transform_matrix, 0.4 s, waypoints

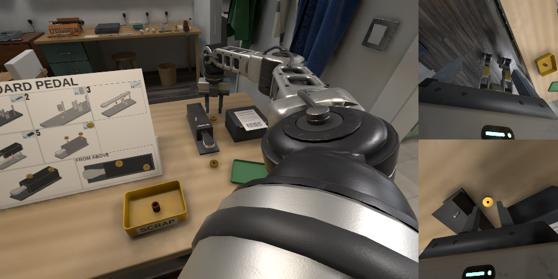R 385 -659 51, 0 0 -100, -90 -43 0, 38. L 367 168 315, 0 0 -100, 0 -100 0, 110. Base. Head -61 40. Camera 81 -74 449, 37 -67 -64, -87 -49 0
right matrix: 0.434 -0.901 -0.004 0.385 -0.901 -0.434 0.004 -0.659 -0.006 0.002 -1.000 0.051; gripper: 0.038
left matrix: 1.000 0.001 0.000 0.367 0.001 -1.000 0.000 0.168 0.000 0.000 -1.000 0.315; gripper: 0.110
base: 0.000 0.000 0.000
head: -1.064 0.697

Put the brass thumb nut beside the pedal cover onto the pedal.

right matrix: 0.435 -0.900 -0.003 0.386 -0.900 -0.435 0.002 -0.659 -0.003 0.002 -1.000 0.014
